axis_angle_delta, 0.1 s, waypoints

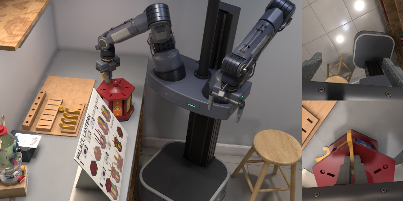R 303 -343 164, 0 0 -100, -97 23 0, 5. L 344 285 310, 0 0 -100, 0 -100 0, 110. Base. Camera 1508 696 1292, -66 -43 -62, -58 82 5

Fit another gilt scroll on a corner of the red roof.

right position: 0.0 0.0 -0.1; rotation: 0.34 0.53 0.78 0.3; gripper: 2.2
left position: 0.0 0.0 0.0; rotation: 0.34 -0.94 0.00 0.1
base: 0.0 0.0 0.0
